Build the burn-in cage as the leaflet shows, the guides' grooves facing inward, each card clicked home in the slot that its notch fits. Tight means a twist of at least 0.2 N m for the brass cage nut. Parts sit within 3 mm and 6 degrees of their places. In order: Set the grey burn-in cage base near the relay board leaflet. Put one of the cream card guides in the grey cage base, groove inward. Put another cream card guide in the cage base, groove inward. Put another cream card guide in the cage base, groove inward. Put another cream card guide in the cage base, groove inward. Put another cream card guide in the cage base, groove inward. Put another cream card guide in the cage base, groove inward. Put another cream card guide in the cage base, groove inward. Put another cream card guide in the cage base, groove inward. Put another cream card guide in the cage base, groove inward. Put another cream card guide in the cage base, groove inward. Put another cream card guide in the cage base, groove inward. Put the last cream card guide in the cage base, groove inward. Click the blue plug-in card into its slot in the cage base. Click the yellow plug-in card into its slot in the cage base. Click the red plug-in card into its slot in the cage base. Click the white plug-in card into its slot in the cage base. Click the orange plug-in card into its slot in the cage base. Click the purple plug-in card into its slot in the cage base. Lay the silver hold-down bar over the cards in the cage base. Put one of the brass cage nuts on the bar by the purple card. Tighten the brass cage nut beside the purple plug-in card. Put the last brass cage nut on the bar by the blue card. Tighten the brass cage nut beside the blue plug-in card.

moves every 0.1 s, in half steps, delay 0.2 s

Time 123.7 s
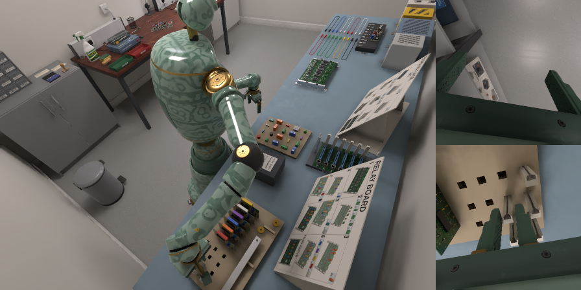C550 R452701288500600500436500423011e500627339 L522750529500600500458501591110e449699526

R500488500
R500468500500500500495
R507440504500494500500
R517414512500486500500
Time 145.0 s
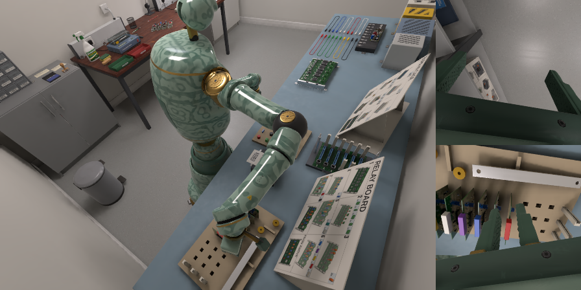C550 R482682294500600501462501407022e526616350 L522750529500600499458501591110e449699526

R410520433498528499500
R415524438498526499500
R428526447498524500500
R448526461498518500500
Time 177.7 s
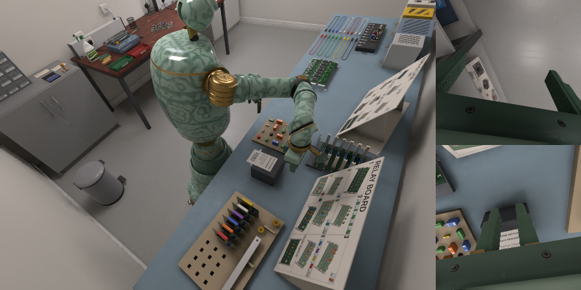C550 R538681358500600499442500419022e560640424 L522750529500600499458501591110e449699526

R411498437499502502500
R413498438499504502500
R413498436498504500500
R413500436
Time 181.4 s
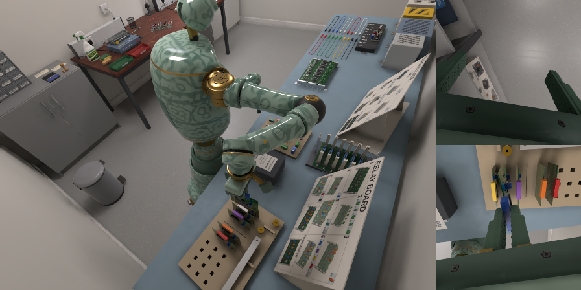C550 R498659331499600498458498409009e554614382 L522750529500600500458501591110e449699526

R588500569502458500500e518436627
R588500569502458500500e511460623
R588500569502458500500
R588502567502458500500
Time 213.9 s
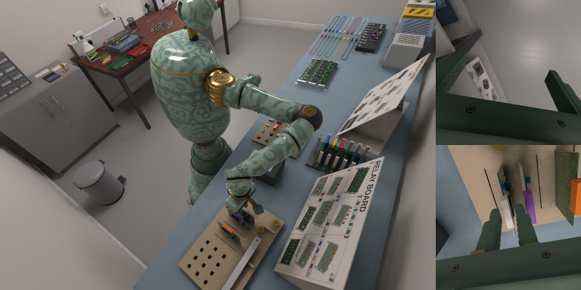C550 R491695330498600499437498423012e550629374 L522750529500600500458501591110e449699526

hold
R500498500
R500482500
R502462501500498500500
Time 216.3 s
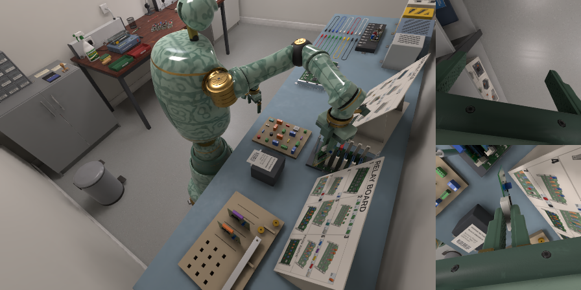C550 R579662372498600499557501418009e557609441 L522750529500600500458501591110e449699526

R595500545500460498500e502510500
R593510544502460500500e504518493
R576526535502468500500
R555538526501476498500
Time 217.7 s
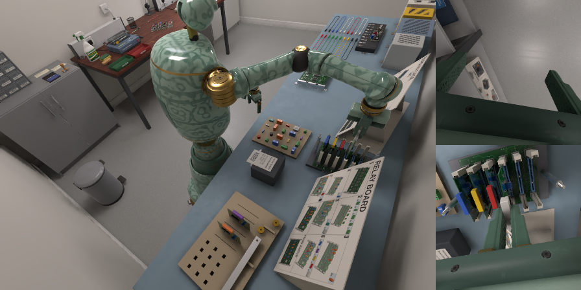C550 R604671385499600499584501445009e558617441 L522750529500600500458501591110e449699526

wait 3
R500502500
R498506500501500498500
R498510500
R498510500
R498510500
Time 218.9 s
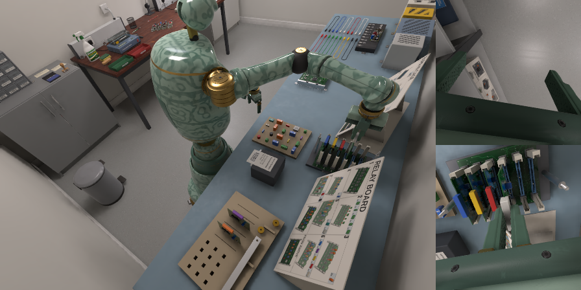C550 R604675385500600500584500445009e558619441 L522750529500600500458501591110e449699526

R498504500
hold
hold
hold
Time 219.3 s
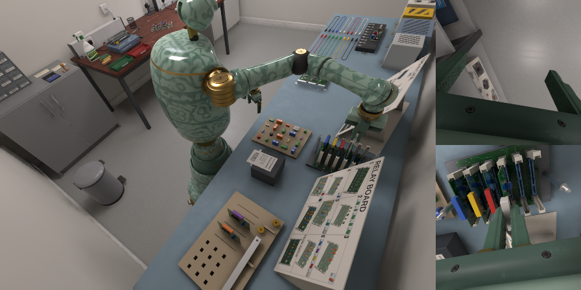C550 R604676385500600500584500445009e558620441 L522750529500600500458501591110e449699526

hold
hold
R500496502
hold
R498498500
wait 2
R500514500
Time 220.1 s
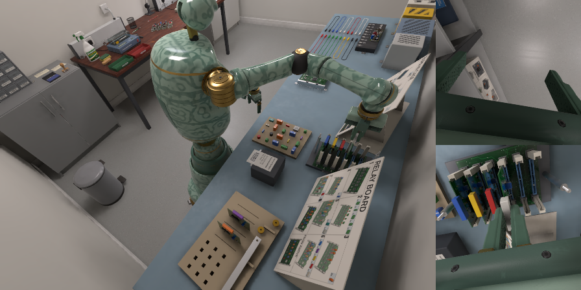C550 R604676385500600500584500445009e558620441 L522750529500600500458501591110e449699526

R500528500
R500538500
R498538500
R498536499500500498500
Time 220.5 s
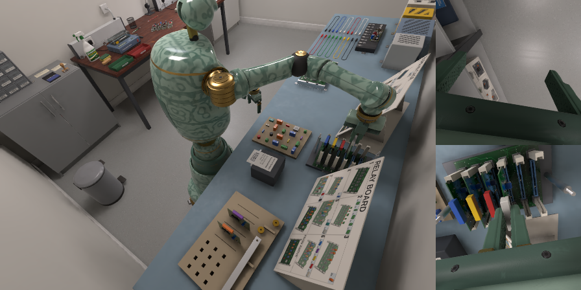C550 R604682385499600500584500445009e558623441 L522750529500600500458501591110e449699526

R498532499
R498526500
R498522500
R500522500
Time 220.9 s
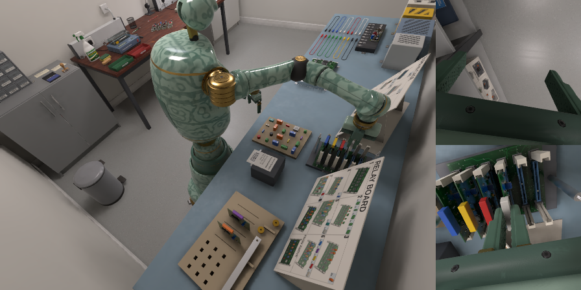C550 R604688385500600499584500445009e557628441 L522750529500600500458501591110e449699526

R500524500
R500530500
R500534500
hold
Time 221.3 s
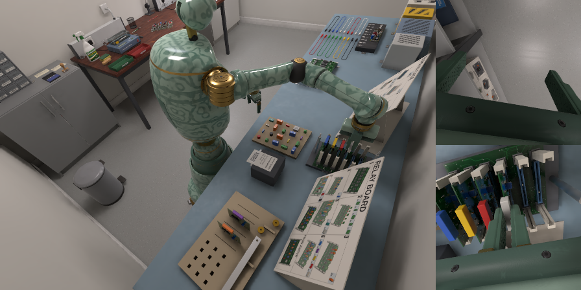C550 R604690385501600499584499445009e557630441 L521750529501600499458501591110e449698526

R500526500
R500516500
R500506500
R500500500
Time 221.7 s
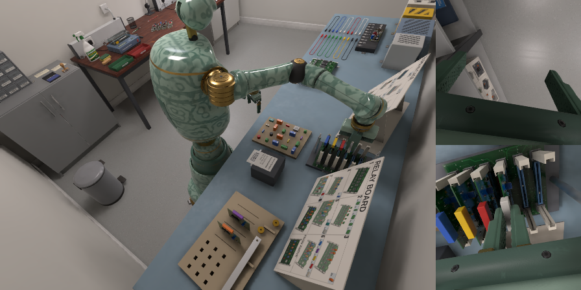C550 R604690385501600499584499445009e557630441 L521750529501600499458501591110e449699526

R500498500
hold
hold
R500498500500500500512
hold
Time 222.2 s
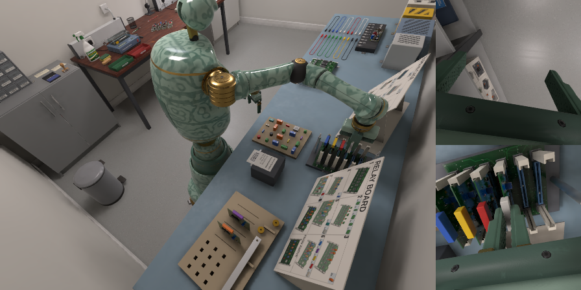C550 R604690385500600499584499445009e557630441 L522750529500600500458501591110e449699526

hold
hold
R498486499
R498466499
R484450492500508500500
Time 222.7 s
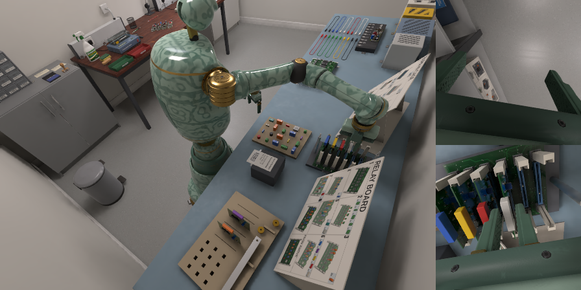C550 R604690385500600499584499445021e557629441 L522750529500600500458501591110e449699526

R458448477500520500500
R433458462502528500500
R417474452502532500500
R407486446500536500500
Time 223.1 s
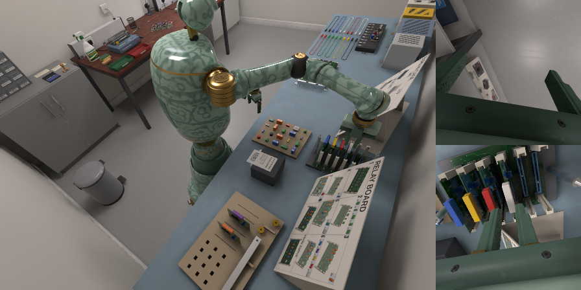C550 R598680382500600499578499438021e557622442 L522750529500600500458501591110e449698526

R405490445499536502500
R405494445499536502500
R405496445500536500500
R403498445500536500500e512502462
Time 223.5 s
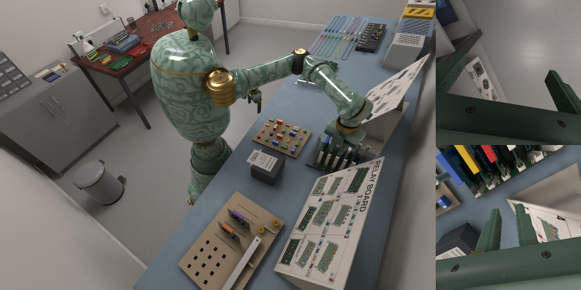C550 R579677371500600499560499420021e558620440 L522750529500600500458501591110e449699526

R403500445500536502500
R405500445500536502500
R405500447500536500500
R405502447498536500500
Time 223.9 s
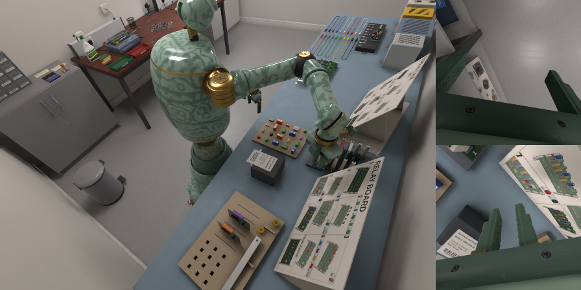C550 R558677359500600499536499407021e561619430 L522750529500600500458501591110e449699526

R405502447499536502500
R407502444500534502500
R407504444500534500500e497508410
R405504447498534500500
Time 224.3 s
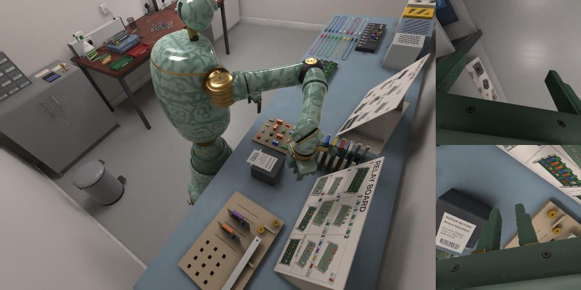C550 R538677348500600499510499401021e562618414 L522750529500600499458501591110e449699526

R405504447498536500500
R405506447500536502500
R407508446500536502500
R405508447498534500500
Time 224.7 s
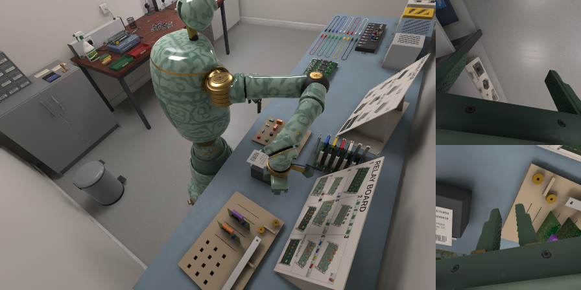C550 R518678336500600499484499401021e559620393 L522750529500600499458501591110e449698526

R405508447498534500500e455516406
R407512446498536500500e450520411
R407516446498536500500e440516412
R414518451500532500500
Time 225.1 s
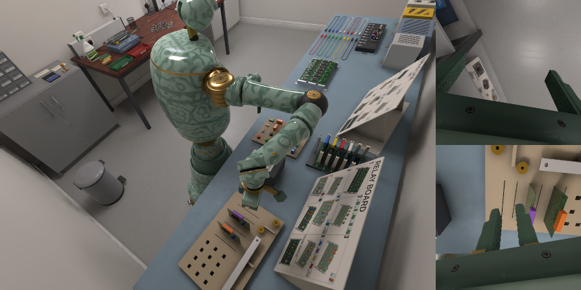C550 R495681323500600499456499410021e549622373 L522750529500600499458501591110e449698526

R426520458500528502500
R445524468499522502500
R467526481498512500500
R486520491498504500500
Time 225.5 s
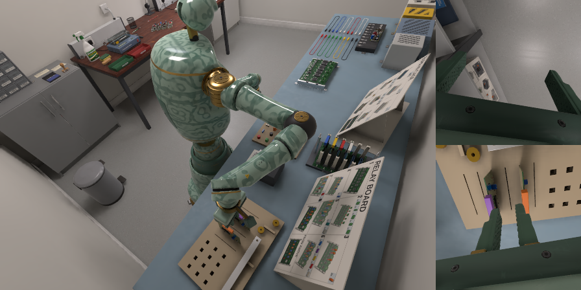C550 R480685315499600500439499421021e537624358 L522750529501600500458501591110e449699526

R495508497
hold
hold
hold
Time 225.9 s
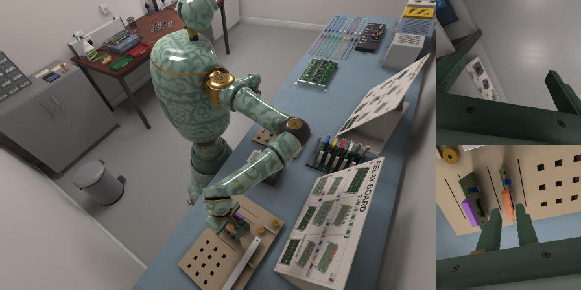C550 R477688313499600499436499423021e535624357 L522750529500600500458501591110e449699526

R501512498
R501524498
R500530500
R498528500
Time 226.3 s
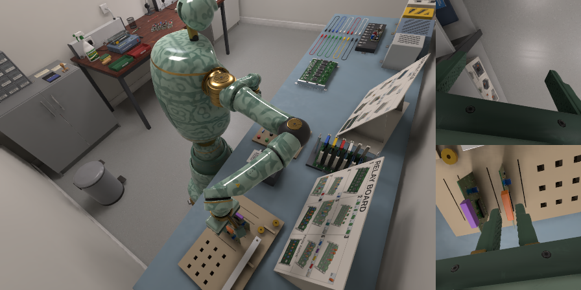C550 R477691312499600499437498423021e535625357 L522750529500600500458501591110e449699526

R498522500
R500514500
hold
hold
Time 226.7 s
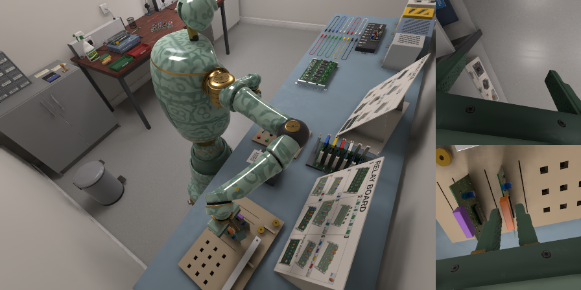C550 R477695313499600499437498423021e534625356 L522750529500600500458501591110e449699526

R498500500500500502479
hold
hold
R500500500
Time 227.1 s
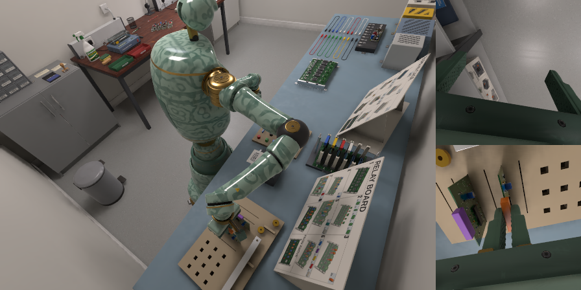C550 R477696313498600499436498423009e535625356 L522750529500600500458501591110e449699526

R500496500
R500478500
R500456502
R507426504500496498500
R519402510500492498500
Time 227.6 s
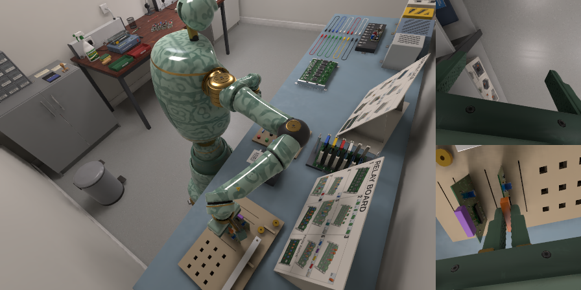C550 R477691313498600499437498423009e535625357 L522750529500600500458501591110e449699526

R540400521502486500500
R559412531502480500500e541486544
R575428540502472500500
R587442545502468500500
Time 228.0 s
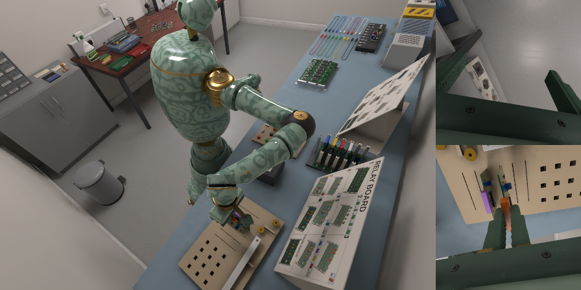C550 R487669318498600499447498415009e542622363 L522750529500600500458501591110e449699526

R594458550501466498500
R596466551501464498500e551458593
R599474553502464500500e544456600
R599478553502464500500e535450605
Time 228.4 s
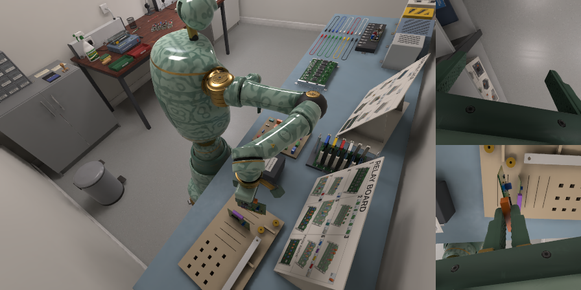C550 R507661328499600499470499405009e553615381 L522750529500600500458500591110e449698526

R601482552502464500500
R601486552500464500500
R601492552500462500500
R601494552502462500500
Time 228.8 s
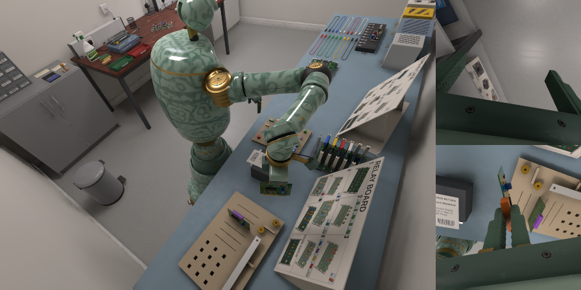C550 R526658338499600499493499400009e560609403 L522750529500600500458501591110e449699526

R599496553502464500500e503500580
R601498552501464498500e501510572
R601500552501464498500
R601500552502464500500
